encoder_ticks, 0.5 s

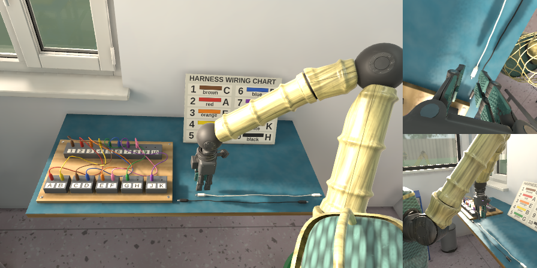R joints 169 35 3 133 -49 -48 -11, 513 -328 72, 0 1 -100, -71 71 1, 32. Torso joints 465. Base. Camera 203 245 931, 37 -62 -69, -81 -58 10
3969,2442,2081,3559,1488,1506,1919,32,465,0,0,2048

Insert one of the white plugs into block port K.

3957,2414,2054,3594,1475,1558,1990,32,466,0,0,2048
